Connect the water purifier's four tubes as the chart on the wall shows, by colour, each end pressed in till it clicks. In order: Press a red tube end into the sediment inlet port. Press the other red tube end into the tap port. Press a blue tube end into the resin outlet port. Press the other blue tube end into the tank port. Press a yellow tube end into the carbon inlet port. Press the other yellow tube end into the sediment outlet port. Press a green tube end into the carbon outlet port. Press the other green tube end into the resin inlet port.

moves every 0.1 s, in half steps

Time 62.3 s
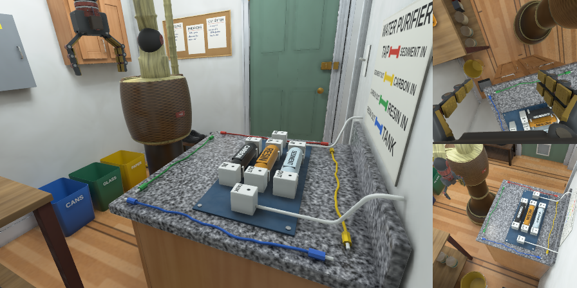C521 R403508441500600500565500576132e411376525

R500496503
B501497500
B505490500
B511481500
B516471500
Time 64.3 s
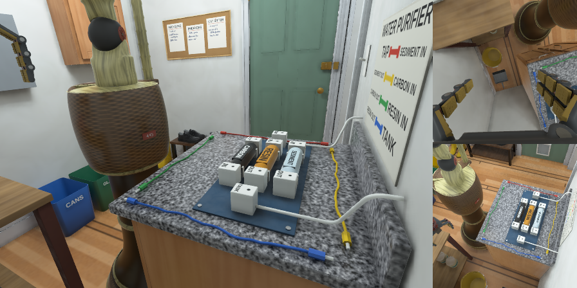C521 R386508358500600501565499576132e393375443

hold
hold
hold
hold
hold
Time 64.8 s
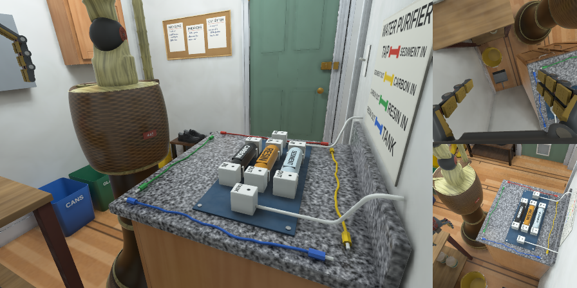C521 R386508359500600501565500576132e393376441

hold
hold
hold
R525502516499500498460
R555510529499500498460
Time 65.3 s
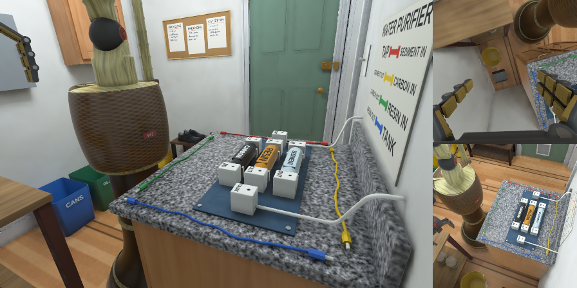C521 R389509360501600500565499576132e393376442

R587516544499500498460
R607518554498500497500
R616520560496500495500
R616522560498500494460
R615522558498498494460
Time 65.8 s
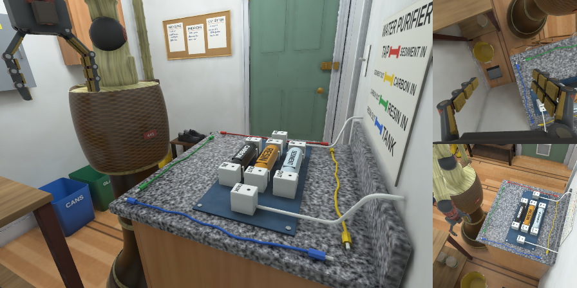C521 R417515373502600498565501576110e402374449

R615524558498498494460
R616524560498500494460
R616522560498500494460
R616524560498498494460
R616524560497498492460
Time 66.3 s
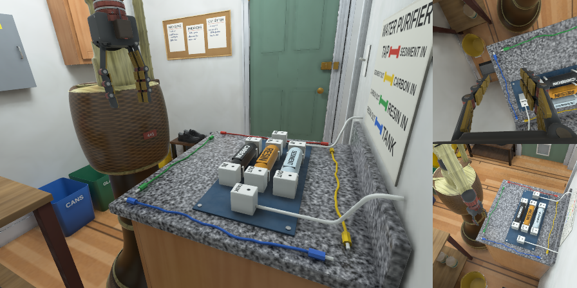C521 R447522388504600495564501577064e411375453

R616524560500498493460
R616524560500498493468
R617524557498496494500
R617524557498496494500
R615524558
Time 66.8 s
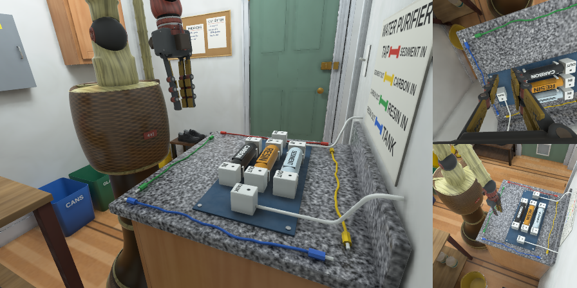C521 R474528401506600493563502578028e424378455

R615526558501496494500
R615528558501496494500
R614528557501496494500
R615526555499496496500
R615526555499494496500
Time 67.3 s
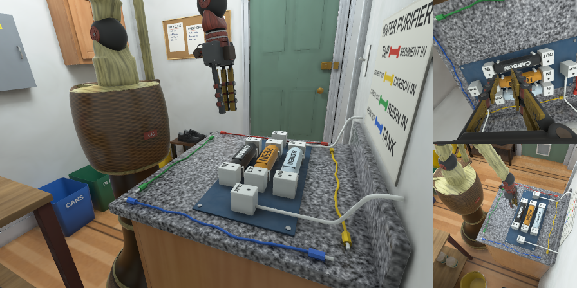C521 R507537418508599492560501580028e443385456

R615528555501494494500
R613528555501496494500
R613528555499496496500
R613528555499494496500
R613530555500494497500
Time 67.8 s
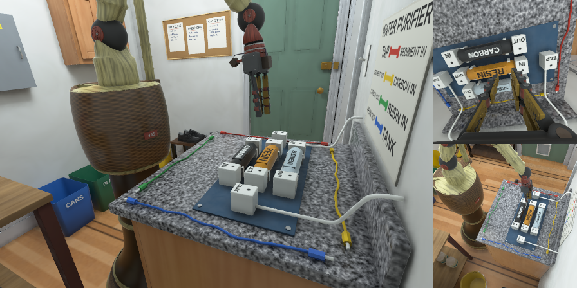C521 R536545432510599491557501582028e462396461

R613532552502494496500
R613534552
R611534553500494497500
R611534553500494497500
R611538553500494497500
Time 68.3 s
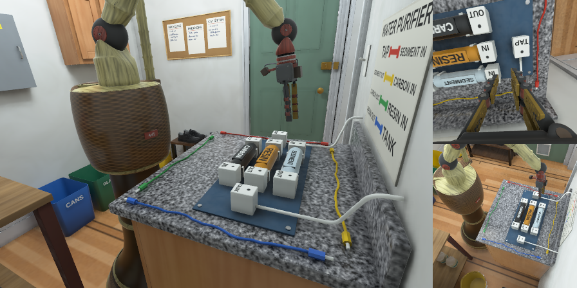C521 R566555446511599492553501585028e481412467

R610540552500494497500
R609544550
R606550550500496497500
R601556546500494497500
R582556538
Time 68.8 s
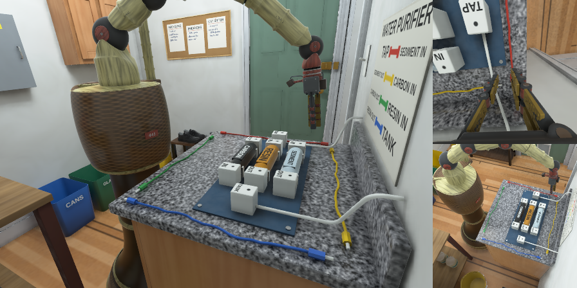C521 R594568460510599493549501587028e498437474

R558552526
R532542516
R514532505
R504514499
hold
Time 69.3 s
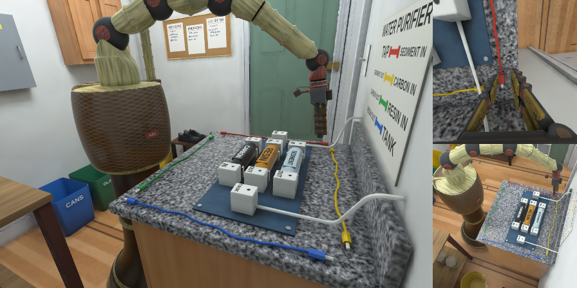C521 R601578463511599493549501587028e503452476

hold
hold
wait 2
R494494499
R493492498
R493492498
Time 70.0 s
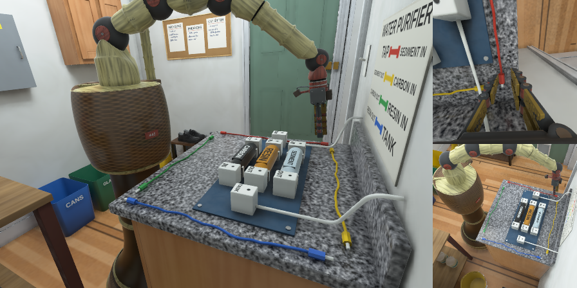C521 R601577463512599493549501587028e503451476

hold
hold
R497498500
R500504493501498502500
R501510489504498505500
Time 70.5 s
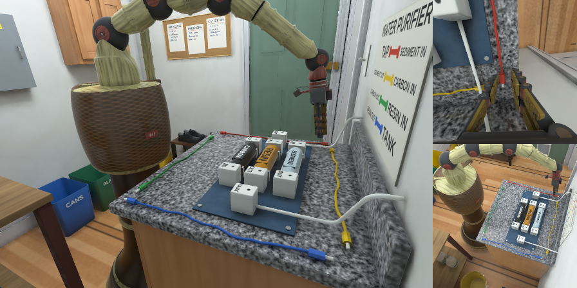C521 R601578462511599493548501588028e503452475

R503514485505498506500
R503516485504498505500
R500522490
R494526499
R494522502502500499500
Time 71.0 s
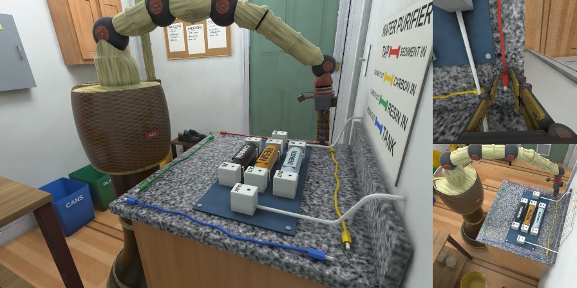C521 R602583459507600496547500588028e505461473

R494516502
R494508499
hold
hold
R496500501500500500472
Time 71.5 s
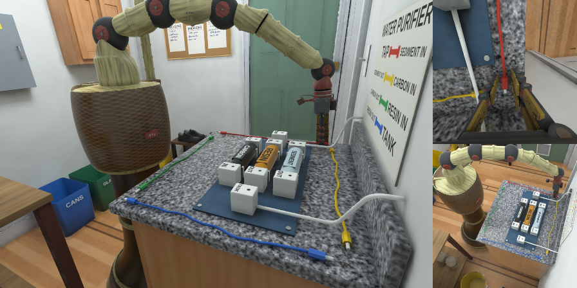C521 R602586459508600497547499588028e506463473

hold
hold
R494500499
hold
hold
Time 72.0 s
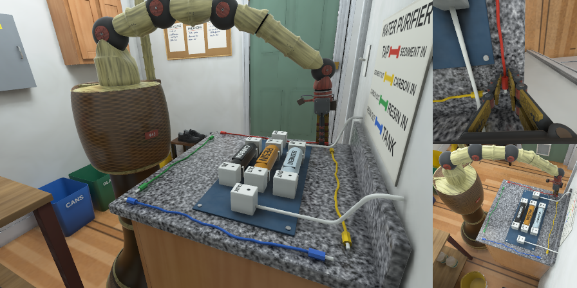C521 R602587460508600497547499588016e506463473

hold
hold
hold
hold
hold
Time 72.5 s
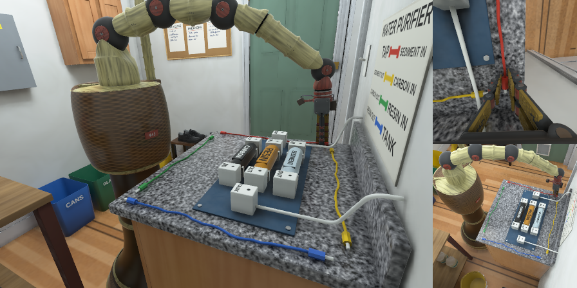C521 R602587460508600497547499588014e505463473

hold
R492472499
R486442498498498501500
R476404498499486498500
R459388496500472500500
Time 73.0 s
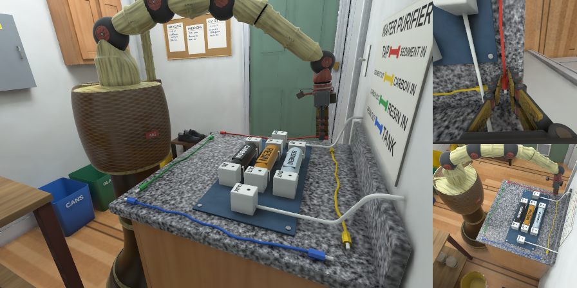C521 R600577459508600496544500590014e503452473

R449384486500454500500
R443394478501438504500
R444412473501428514500
R450428470500424523500
R458446472497428535500
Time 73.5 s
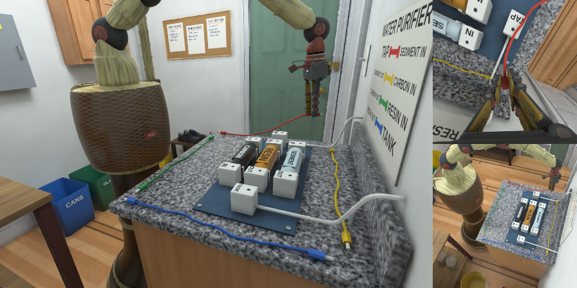C521 R588554455505600500498500600014e495429469

R465458474490434543500
R470470477482440546500
R471476479478444547500
R471482479474448545500
R473486478469452541500
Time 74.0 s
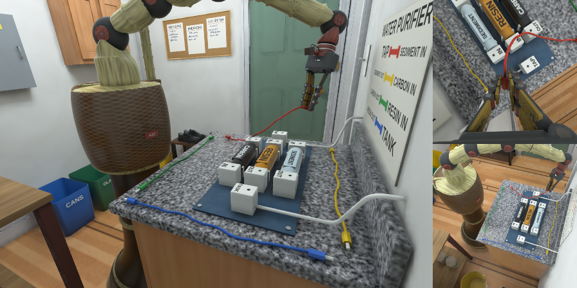C521 R580546448469593480442499581014e502443473

R473492478465454540500
R474496479461456538500
R475500481458458534500
R478504481456460531500
R478508481453462528500
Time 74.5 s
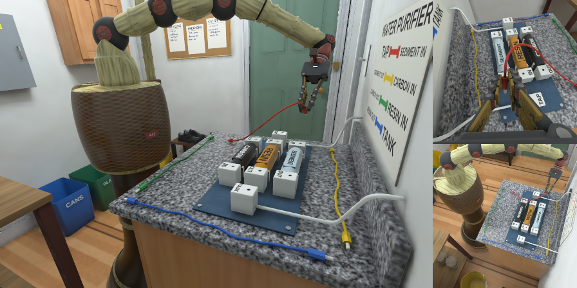C521 R576545443459571442418499557014e506455485

R479512479454462525500
R480516477453464521500
R481520475453468518500
R482530476452470516500
R483536475454472512500
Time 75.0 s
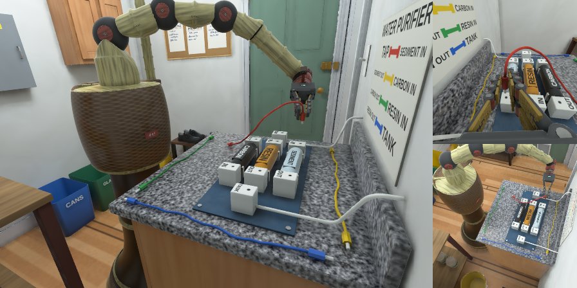C521 R572550437471533410405499530014e506465494

R485544481462478509500
R489546483472488506500
R493540488484494502500
R494532492
R494516499
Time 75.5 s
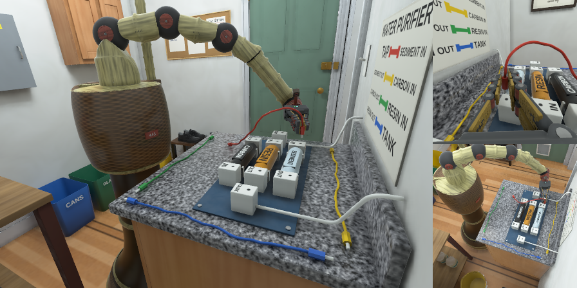C521 R570562433482508402402499518014e506482494

hold
R496496501
hold
hold
hold
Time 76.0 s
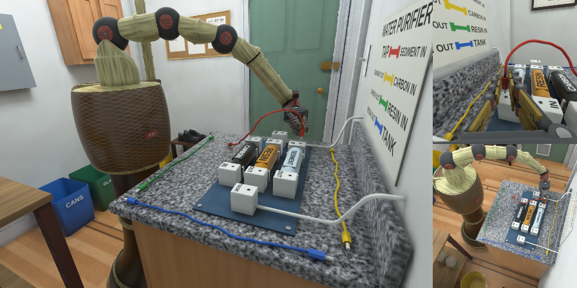C521 R570563433482508402402499518014e506483495

R494500499498500504500
R494504499496500505500
R494506499
R496504501
hold
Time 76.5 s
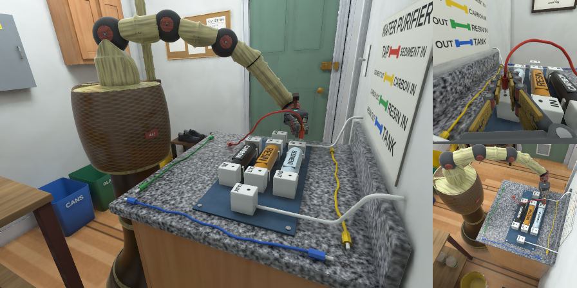C521 R570565433482506402402497518014e506487495

hold
hold
hold
R496498498
R496500498
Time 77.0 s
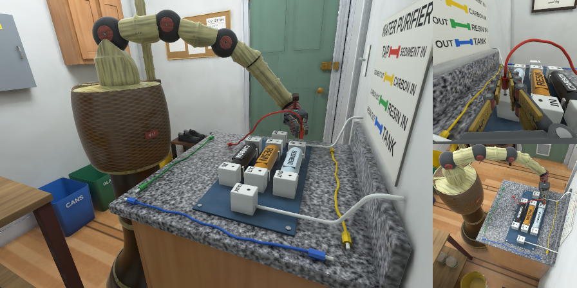C521 R569565433482506402402497518014e506487495

R494502499
R496504501
R496508501
R494508499
R494506499
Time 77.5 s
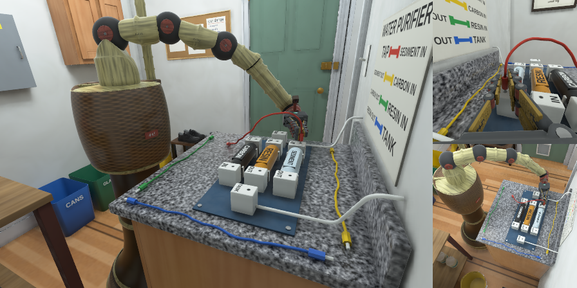C521 R569567433482506402402497518014e505490495

hold
hold
hold
hold
hold
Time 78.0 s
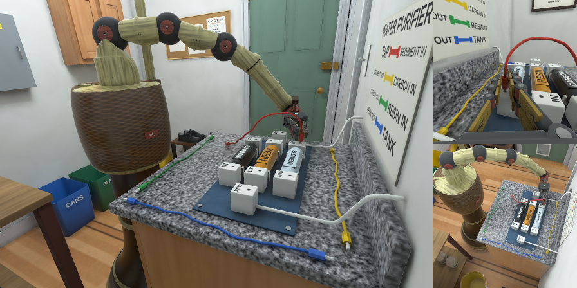C521 R569568433482506402402497518014e505490494

R496504498
R496510498
R496514498
R496516498
R496518498
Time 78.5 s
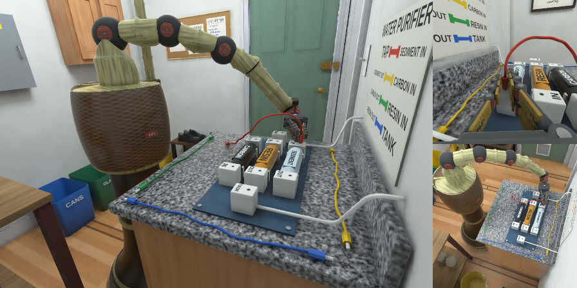C521 R569569433482505402402497518014e505494494

R496520498
hold
hold
R496502498
R496494498
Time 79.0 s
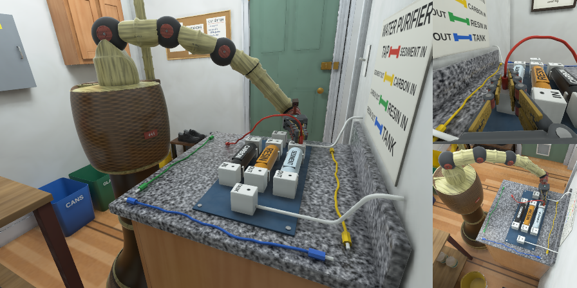C521 R569570433482505402402497518014e505495494

R494492499
hold
hold
R494494499500500500510
R496496501500500500514
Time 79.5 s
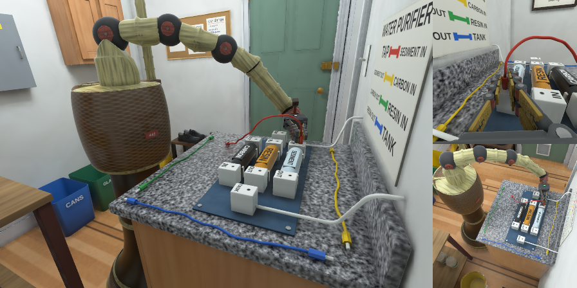C521 R569570433482506402402497518014e505492494

hold
hold
hold
hold
R496496498
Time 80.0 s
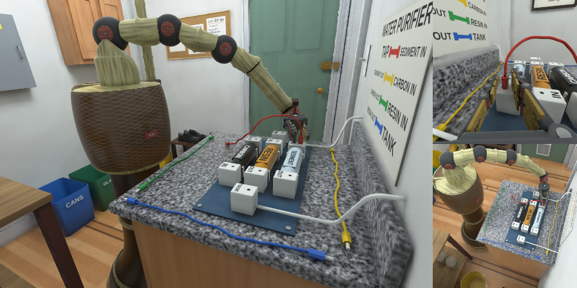C521 R569570433482506402402497518028e505493495

hold
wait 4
R496494501
R494494502
hold
R494496499
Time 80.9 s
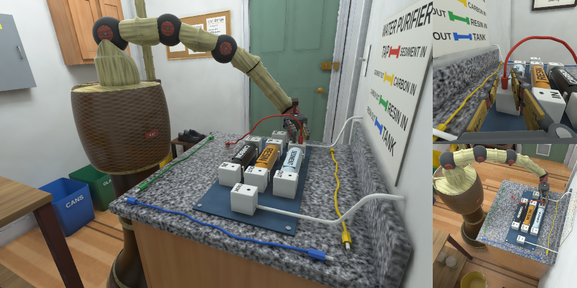C521 R569570433482506402402497518028e505492495

hold
hold
R500494520
R500492543
R489482561503500498500
R473470563509500498500
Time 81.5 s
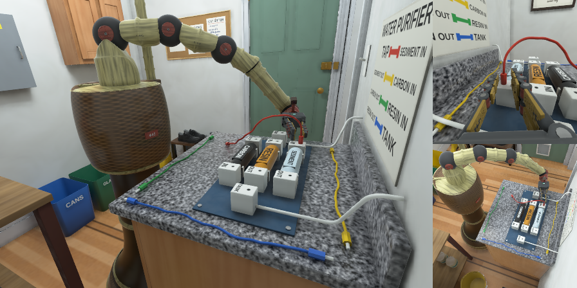C521 R569569440482507402402497518028e505491499

R450464550519500495500
R430468533530502493500
R419472522537502492500
R416478519540502492500
R413482518542502493500
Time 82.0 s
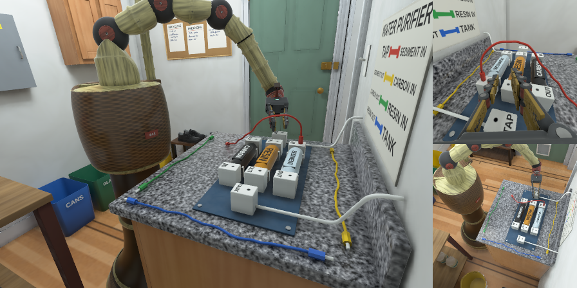C521 R555563449484528405401498516028e501456503

R412484520547498492500
R411484522548494494500
R413486524548490494500
R414490526549488495500
R415494530550484497500
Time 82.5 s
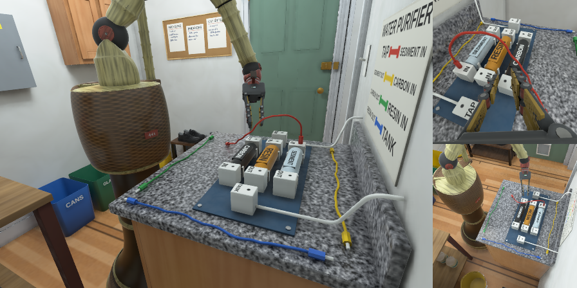C521 R533560454493563423400499508028e485421499

R417498536553480500500
R419504542554478502500
R421514545555476503500
R424528553555472506500
R436542551548472506500
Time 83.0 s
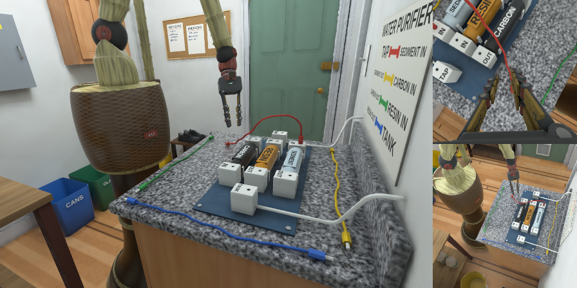C521 R511563466505593463401499485028e469402490

R456556538532480506500
R476558521518488504500
R489548506
R493528498
R493510498
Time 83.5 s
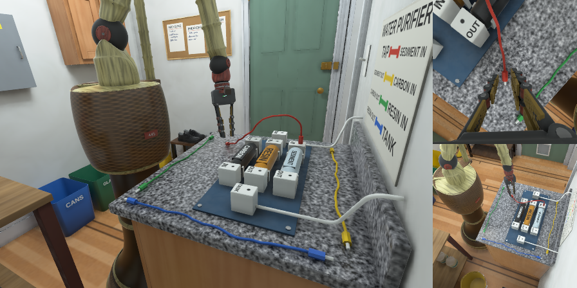C521 R506576471505598478403499474028e472408486

Re539496495
hold
R497498500
hold
hold
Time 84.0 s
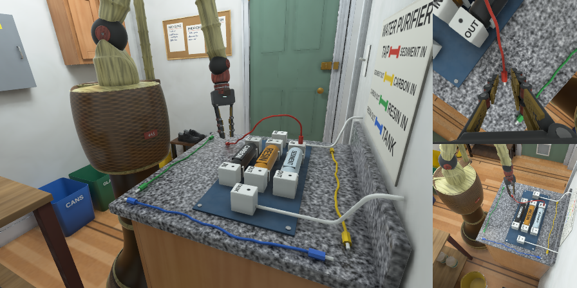C521 R505576471505598479403500474028e472408486

R499500498
Re542498496
hold
hold
R498508497
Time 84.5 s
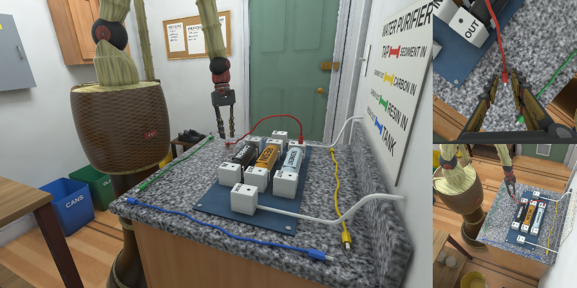C521 R506577471505598479403500474028e473408486

R498520494499502498500
R498528491
R500528490
R498524491499500498500
R498516494
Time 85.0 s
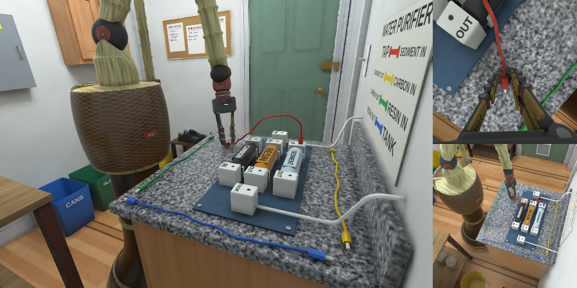C521 R506584469506597478403500475028e475415485

R498504497
hold
hold
R497498500500500500472
hold
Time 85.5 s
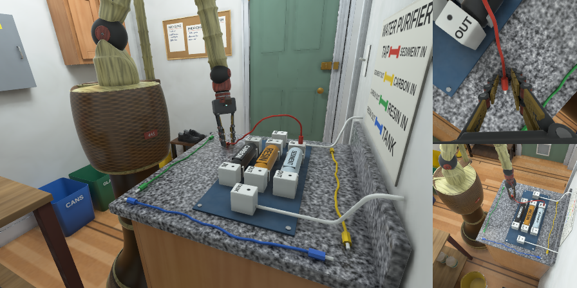C521 R506585469506597478403500475028e474416484

hold
R497496500
hold
hold
hold
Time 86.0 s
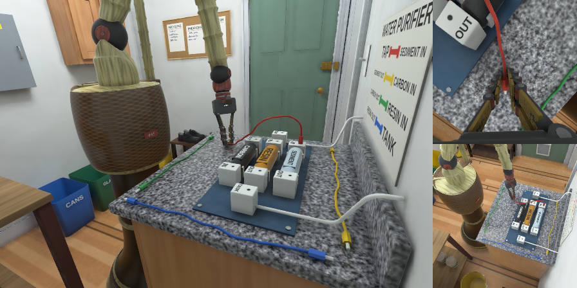C521 R506585469506597478403500475014e475416484

hold
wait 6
R496496501
hold
hold
hold
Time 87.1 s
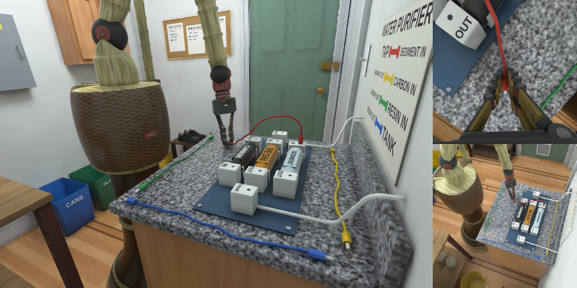C521 R506585469506597478403500475014e475416485

R497468502499500498500
R502440506493500498500
R516414508475500494500
R526410508456500491500
R539420508442500487500
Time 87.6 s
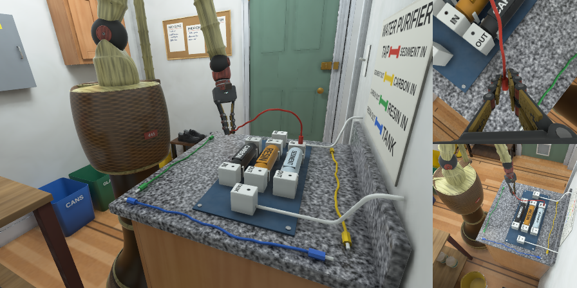C521 R509570470510592463403500475014e467407493

R545436506438500485500
R551450501435502484500
R555456496435502484500
R556462495435504484500
R560466492438506485500
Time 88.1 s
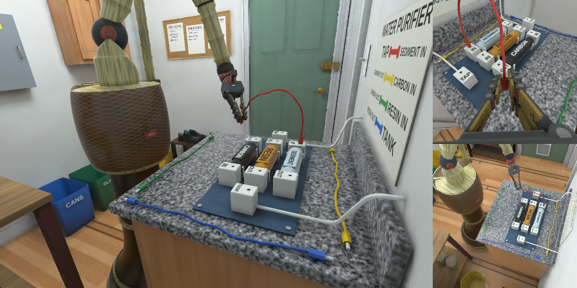C521 R522558470518562423403499476014e472421512

R565470493439510486500
R573472490442514489500
R580476486451518492500
R589480482464522495500
R595490480480526497500
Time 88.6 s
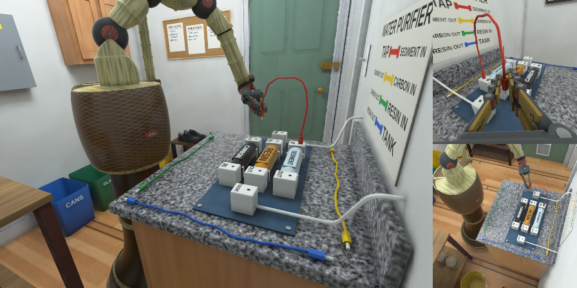C521 R544551467507516402400499493014e488449518

R591504478493526500500
R574524481498520501500
R550540487500512500500
R525544493499504498500
R508534497
